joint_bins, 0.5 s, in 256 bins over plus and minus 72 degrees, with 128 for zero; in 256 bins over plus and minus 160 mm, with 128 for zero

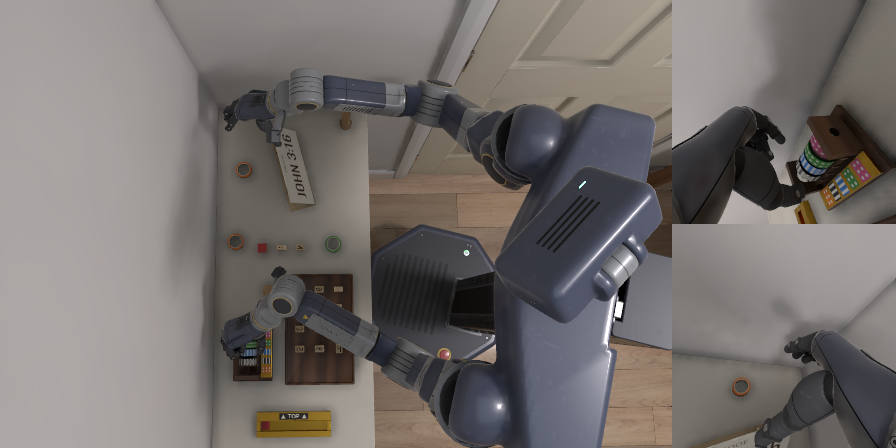R joints 41 45 -52 86 34 -73 28, 602 -212 192, 3 26 -97, 99 -11 0, 96, tips 15 -12 123, 21 106 124, 4 106 125, -13 107 122, -28 104 102. L joints -10 16 -5 84 -47 -81 15, 507 266 86, -16 62 -77, -97 -24 1, 37, tips 15 -11 124, 15 -82 125, 7 -43 74, -10 -41 66, -21 -40 59. Torso joints 659. Base. Camera 322 128 1405, 4 -15 -99, -97 -24 0

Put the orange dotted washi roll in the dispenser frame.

128 128 128 128 128 128 128 255 128 128 128 128 128 128 128 128 128 128 128 128 128 128 128 119 140 131 126 155 126 140 99 128 128 128 128 128 128 128 128 128 128 128 128 128 129 129 128 128 128 128
